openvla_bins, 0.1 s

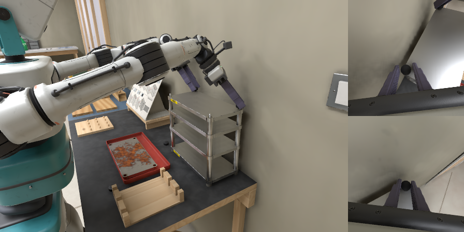R 244 -47 767, 65 74 20, -16 39 -91, 27. L 103 -139 1014, 55 83 6, -45 36 -82, 39. Base. Camera 582, -5 -92 -38

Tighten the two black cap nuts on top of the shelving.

128 128 128 127 128 128 78 128 128 128 128 128 128 78 128 128 128
